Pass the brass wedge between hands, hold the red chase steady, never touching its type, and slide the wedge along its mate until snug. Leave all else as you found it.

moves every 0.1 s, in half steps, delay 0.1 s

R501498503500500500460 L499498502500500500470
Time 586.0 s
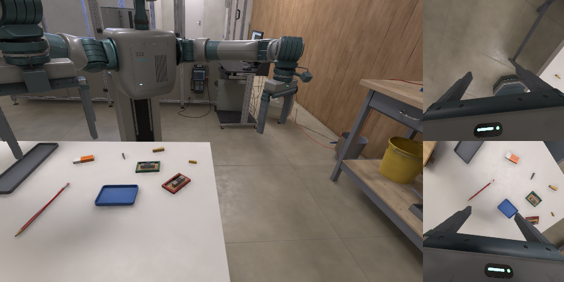C530 R419567349500600500577500564128e341513382 L559587425500600500424500435128e566530510

R502498505501502498460 L493500501500498500500
R508500508503508497460 L482500497500494500460
R514500512508516497460 L463504491500488500469
R525504517513524495460 L442506482500482500460
R536506524520534493479 L418512474500474500469
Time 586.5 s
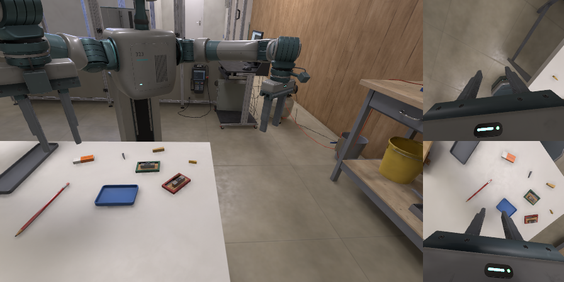C530 R420568350502600503580497560034e341513381 L556587424500600500426500432053e566530509

R546508530525544491500 L397516467500468500478
R553508533531552489500 L381518463500464500500e466508440
R559510536532558490500 L375518463497462501500e464506437
R561510536536560491500 L373518462497460501500e458502435
R564510540538560492500 L375518463499460502500
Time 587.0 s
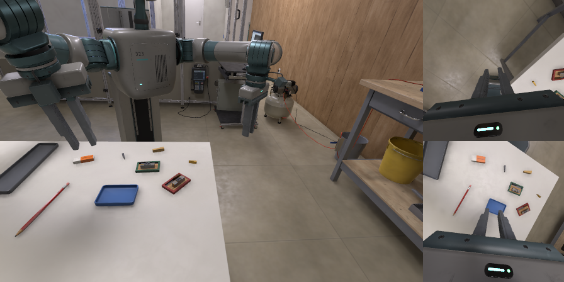C530 R430570356512597520594483528026e345514379 L534591417500600500444500417026e560531499

R564512540541558495500 L374518460499460502500
R564510540543556496500e526514489 L374516460500460500500
R563512537543556501500 L374518460500460500500
R562510539545554501500 L375518463500460500500
R562510539546552504500 L381524463497464501500
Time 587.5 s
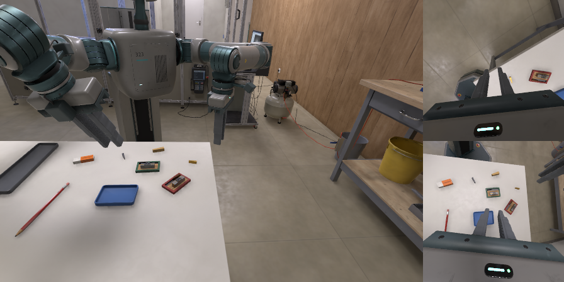C530 R443573363526588540596480482026e350517377 L508595408501600501471501404026e549532484

R561510536545548506500 L390530467497470501500e434514435
R556508532543544507500 L408536472497476501500
R549508529537538505500 L426538480499484502500
R536506524531530504500 L449536487499490502500
R527502518521520502500 L467528491
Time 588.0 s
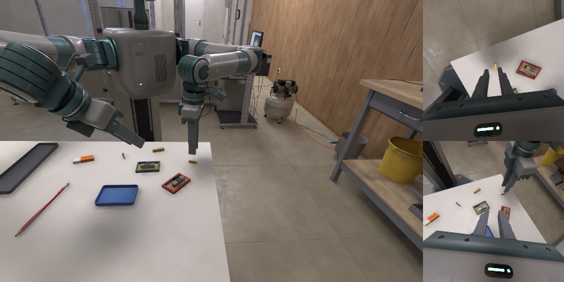C530 R455575370538575555585495448026e355521375 L488602401500600500489500401026e537535472

R517500511513512501500 L482518497
R510498508506506500500
hold
hold
R499498502
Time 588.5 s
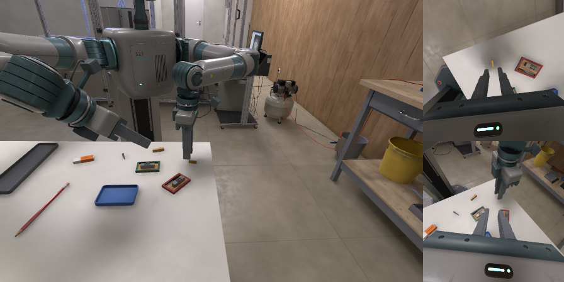C530 R458576371541571558581500441026e356523375 L484605400500600500491500400026e534538470

hold
hold
hold
R500496504 L500496504
R500496506
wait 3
L501500503500500500497
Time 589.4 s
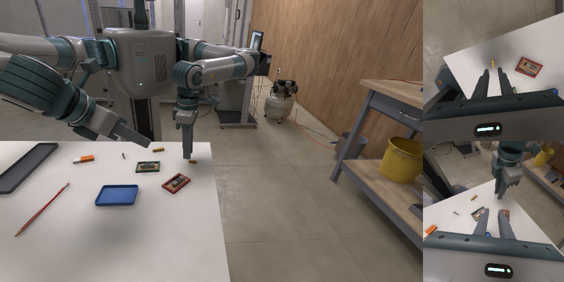C530 R457576372541571558581500442026e355523375 L484605401500600500490500400026e534538470

L501506503
L501516503500500500494
L499528502
L499536502498502499500
L499532502
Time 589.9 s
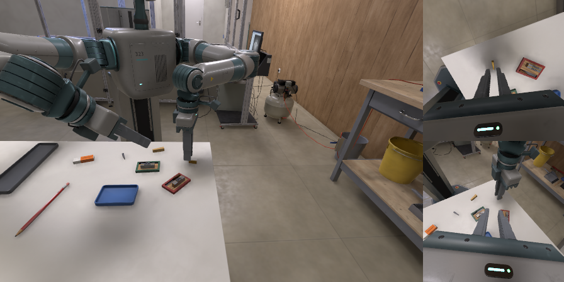C530 R457576372541571558581500442026e355523375 L484608401500600500490500400018e534539470

L499524502
L501512503500500500500
hold
hold
hold
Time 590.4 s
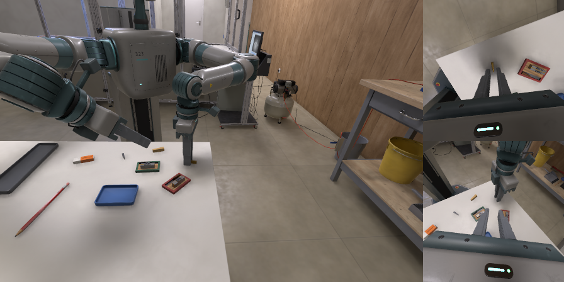C530 R457576372541571558581500442026e355523375 L484612400500600500490500401018e534542470

L499498502500500500482
hold
hold
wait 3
L501484503
L501472503500502500500
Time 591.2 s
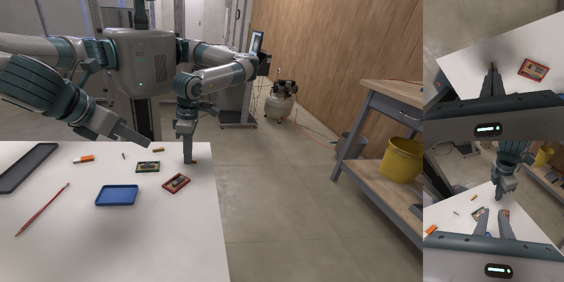C530 R457576372541571558581500442026e355523375 L484612400500600500490500401003e534542470

L502456501500512500500
L500452500500526500500
L500456496500546500500e490472494
Re507500499 L501466492500562500500
L503476488500578500500
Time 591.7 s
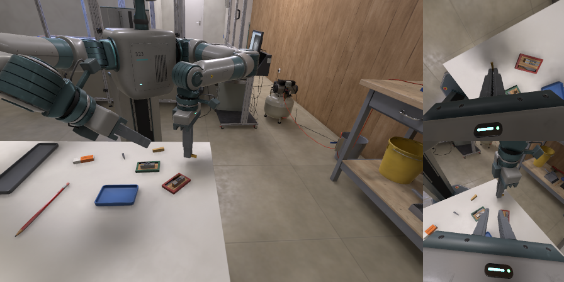C530 R457576372541571558581500442026e355523375 L485605400500600500473500404003e534538469

R501496503 L504484486500586500500
L504490486498590499500
L504492486498590499500
R503498503 L503490488498592499500
R507500505 L503490488500592500500
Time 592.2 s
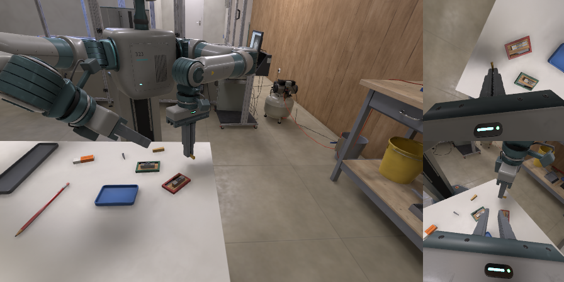C530 R458576372541571558581500442026e355523375 L485602396500600500423500437003e532536468

R518510508 L503490488500592500500
R536524513 L504492486500592500500e485500489
R560542517 L504492486498592499500e488496493
R579556522e571518486 L505492487498592499500e486496492
R587562530 L503492488498590499500e485496489
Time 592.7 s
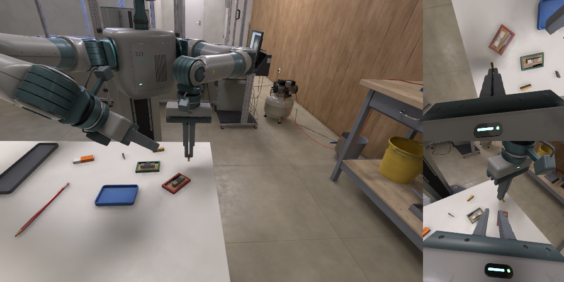C530 R464580373541571558581500442026e359524374 L486600393500600500400500498003e530536467

R582558537 L503490488500588500500
R567548541 L502490490500578500500
R550538541 L501492492498564499500
R535524536 L502494496498544499500
R523514529 L501496498498526499500
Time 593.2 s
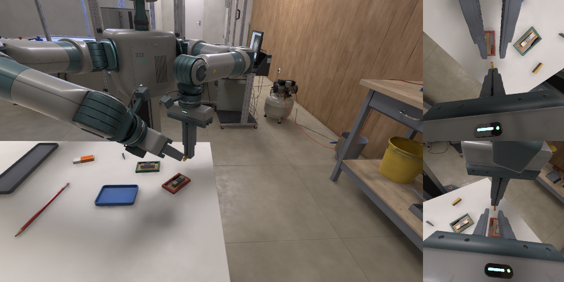C530 R479591380541571558581500442026e372528372 L486599390500600500414500552003e528536465

R512506518
L501498503
hold
L500498504500500500500
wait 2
R503500503500500500494
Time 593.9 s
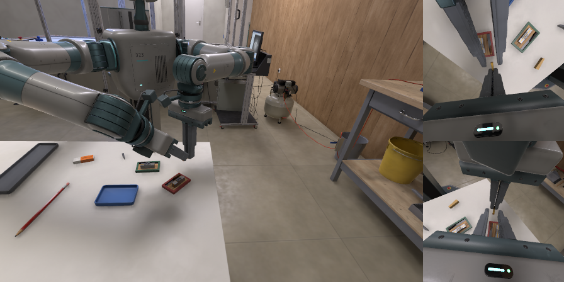C530 R481593383541571558581500442026e374529372 L487599390500600499419500558003e528536465

R504502506500500500490
R508506512
R511510515e513502499
R511510515498502499500
R510508513
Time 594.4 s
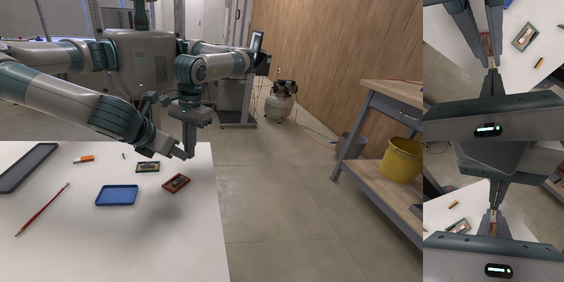C530 R482594384541570558581500442016e375529372 L487599390500600500419500558003e528536465

hold
hold
hold
R501498503500500500484
hold
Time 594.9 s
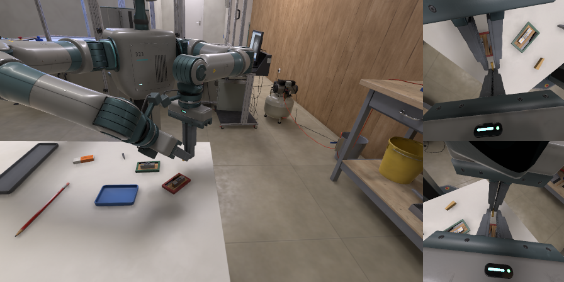C530 R483595385542571557581500441016e375529371 L486599390500600500419500558003e528536465

R501498503
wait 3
L499498502500502500523
hold
hold
L501498503500500500500
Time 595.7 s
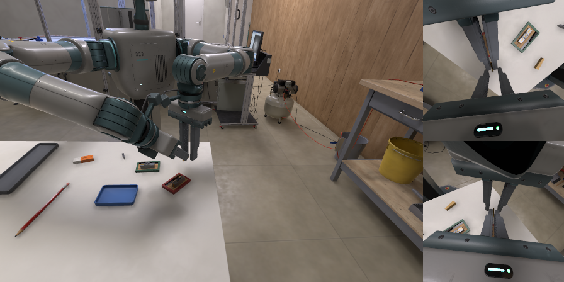C530 R483595385542571557581500441005e375529371 L486599390500600500419500559026e528536465

R499498502 L502496505500500500533
R497498501 L505494509
R490502492 L505494504500500500516
R480506476500502500500 L502500494
R467514456 L494512474
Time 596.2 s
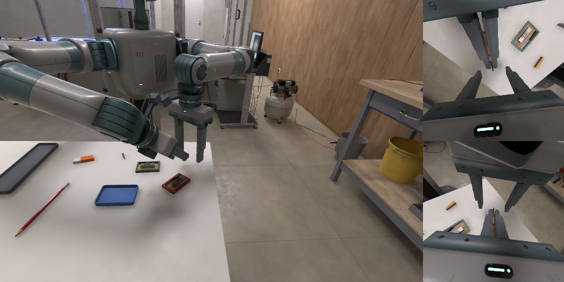C530 R483596385542571557581500441005e375529371 L487599391500600500419500559072e528535466

R452522434500504500500 L482526449
R450524429500506500500e481520499 L475532440500498500500
R456520440 L479528446
R471512462 L487518464
R485504483499502502500
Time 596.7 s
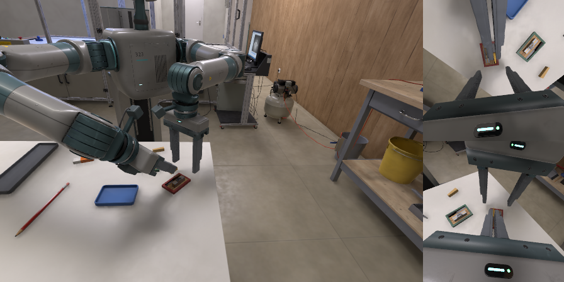C530 R474600373544570556579500439005e370532371 L484603381499600501419499558072e518538460

L500502496
hold
hold
hold
hold
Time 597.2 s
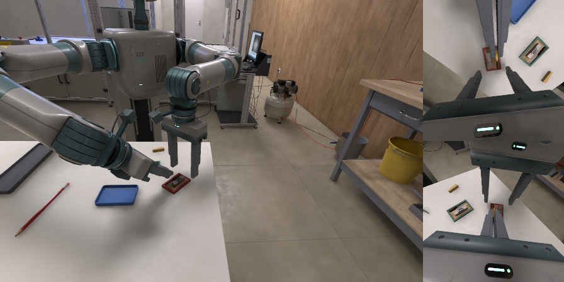C530 R473601370544571556578500438005e369533371 L483605379500600500419500558072e515539458

hold
R501502503 L498506504
R501508503 L498518504500500500492
R501516503 L498530504
R500522504 L498538504
R498522504 L501532503
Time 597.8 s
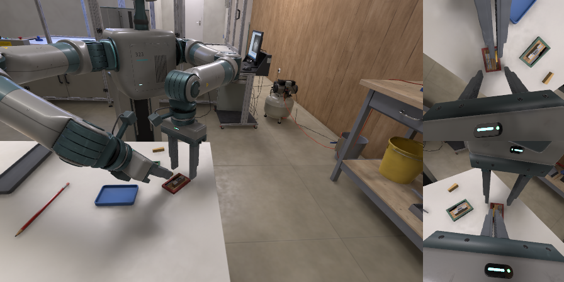C530 R473602370544571556578500438005e370534371 L483607379500600500419500558064e515541458

R499518502 L501524503
L501510503
hold
hold
hold
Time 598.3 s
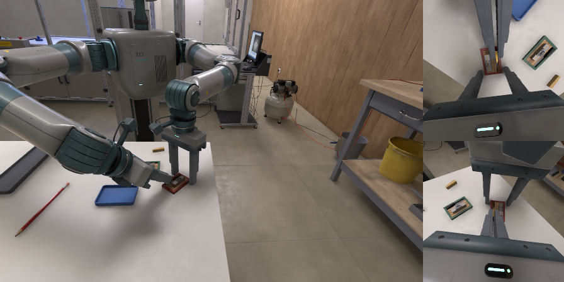C530 R473606370544571556578500438005e370536371 L483612379500600500419500558064e515544458

R500498504 L498498504500500500460
L498498504500500500460
L499498502500500500460
L499498502500500500490
L501498503500500500490
L501498503500500500490
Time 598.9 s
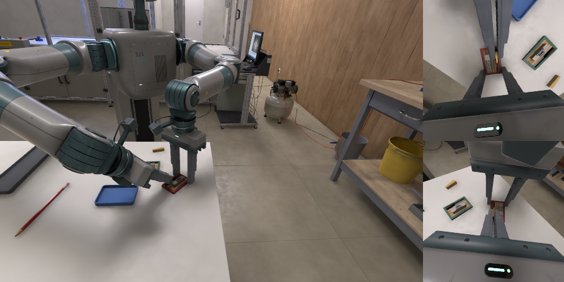C530 R473606370544571556578500438005e370536371 L483612379500600500419500558049e515544458

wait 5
R500502500
R500504500
R500508500
R501508503
R501508503
R501506503
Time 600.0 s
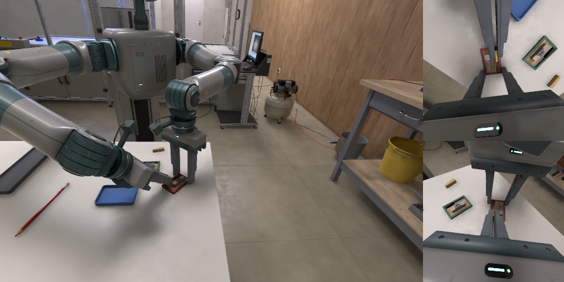C530 R473607370544571556578500438005e370536371 L483612379500600500419500558050e515544458

L498498504
hold
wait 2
R502498505
R505498509
R508498512
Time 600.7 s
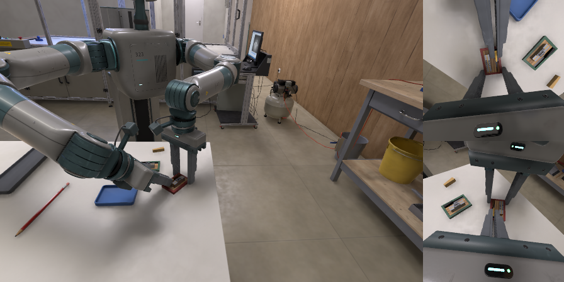C530 R473608370544571556578500438005e370537371 L483612379500600500418500558050e515544458

R507500514
R509500515500498500500
R509500515
R510500517500496500500
R509500515
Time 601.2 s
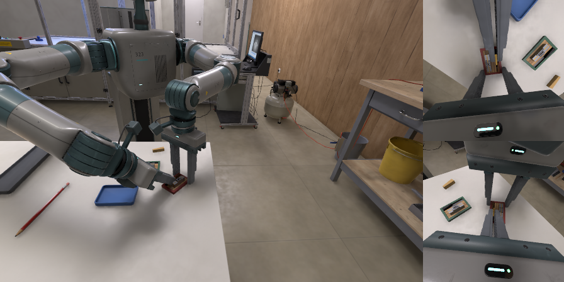C530 R474608372544571556579500438005e371537371 L483612379500600500418500558050e515544458

R511500515498496499500
R509498515
R511498515 L499498502
R509498515500498500500 L498498499
R507498514 L496498498
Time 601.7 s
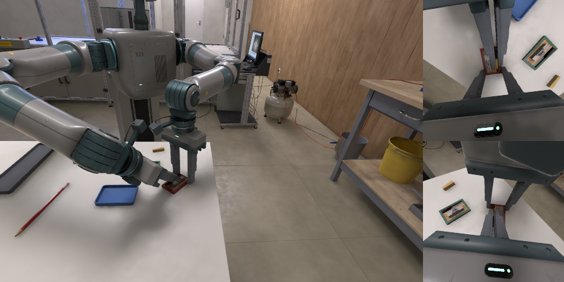C530 R476608374542571556580500440005e373537371 L483612379500600500418500558050e515544458

R508498512 L495498496
R509498515 L493498495
L492498492
hold
R509498515
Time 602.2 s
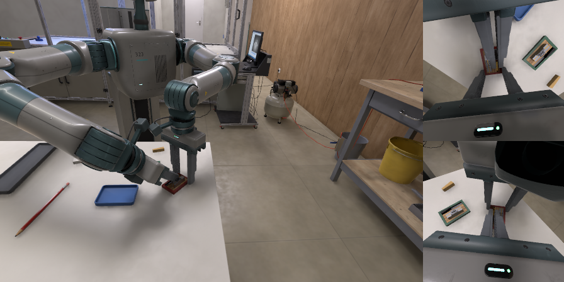C530 R477608375541572556580500440005e374536371 L483612379501600502419500558050e514544457

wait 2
R506498511 L494498498
R503498508 L496498500
R500498504 L498498504
R497498501e504506500 L500498506
Re504504500
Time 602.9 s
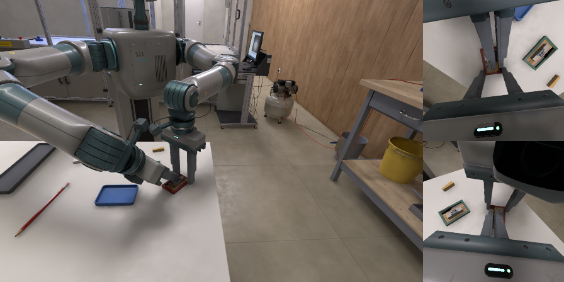C530 R477608375541571557580500441005e374537371 L483612379501600502419500558050e514544457

R498500499
L502498505
hold
hold
R504500506 L498498499
R508500512 L494498493
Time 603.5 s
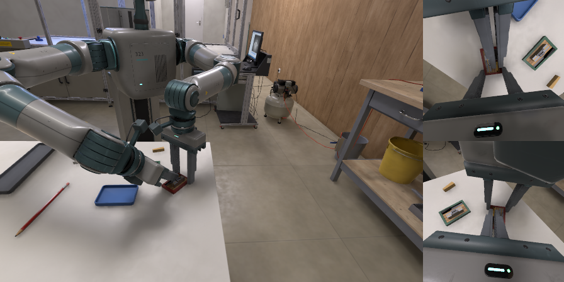C530 R476608375542570558581501441005e374537371 L483612379500600500418500558050e515544458

R509500515 L492498492
hold
R504498510 L496498498
R500498504503500497510 L498498504
R498498504503500497503
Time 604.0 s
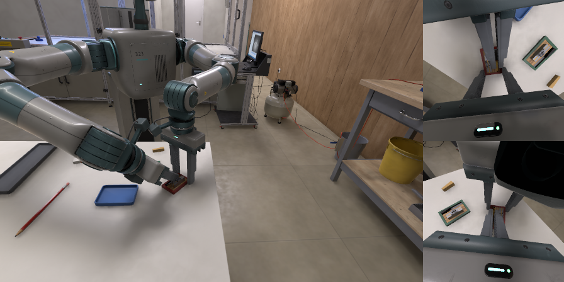C530 R477608375541572556580500440005e374536371 L483612379501600502419500558050e513544457

hold
R499498502
R499496502
R499492502
R499488502
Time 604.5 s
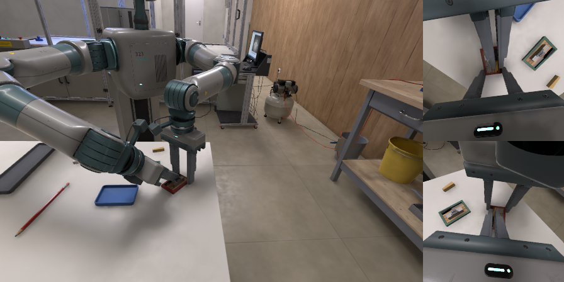C530 R476608375542571557580500440007e373537371 L483612379500600500419500558050e515544458

R496478500
R491468501 L501498503500500500524
R486456498e493478501 L503496503
R481446494 L503492503
R473434487 L503470508e506480502
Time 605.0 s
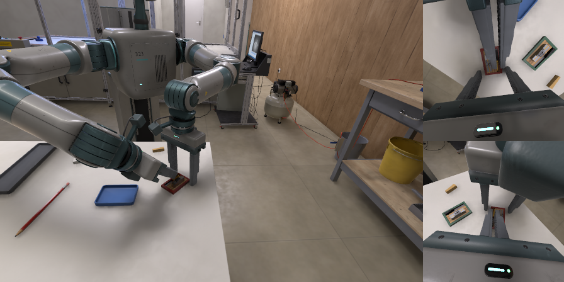C530 R475604375542571557580500440007e371535371 L483612379500600501419500558073e515544458

R468426478 L509444515e512464507
R464420472 L521416533e535452519
R465420470 L532404548e552450531
R471432475 L538412555e560456538
R479450483500498500540 L535430551499500502526e551462532
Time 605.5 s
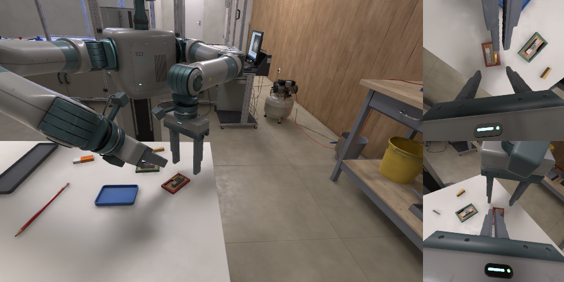C530 R469590370542571557580500440007e366528372 L486601383500600500419500558074e520537461

R489470491500498500540 L522456535e531478519
R493486495500500500540
R498494499500500500540
R499498502500500500540
R500498504500500500515
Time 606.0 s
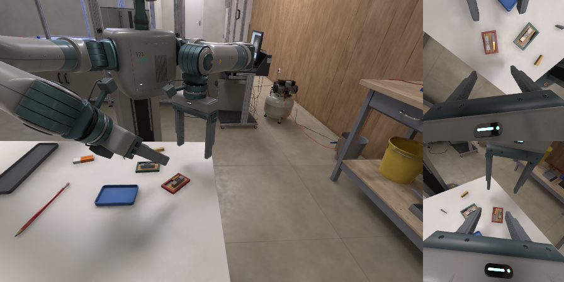C530 R466583367542570557580500440085e365526373 L490592389500600499419500558100e528532466

R500498504
hold
hold
hold
hold
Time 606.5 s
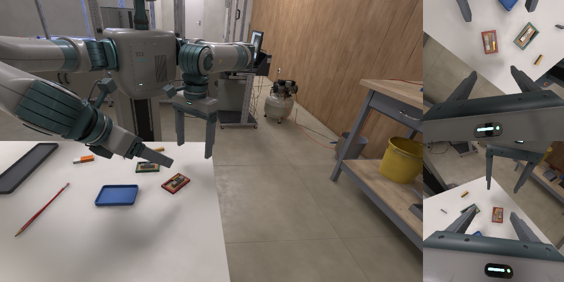C530 R466583367542570557580500440100e365526373 L490592389500600500419500558100e528532466

hold
hold
hold
hold
hold
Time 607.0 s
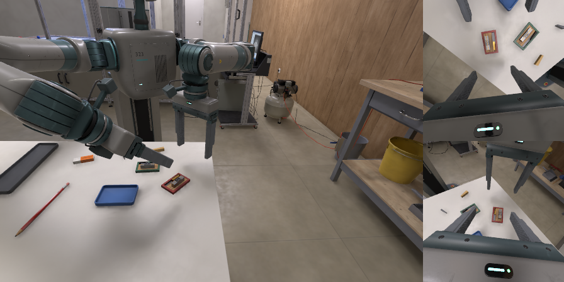C530 R466583367542570557580500440100e365526373 L490592389500600500419500558100e528532466

done
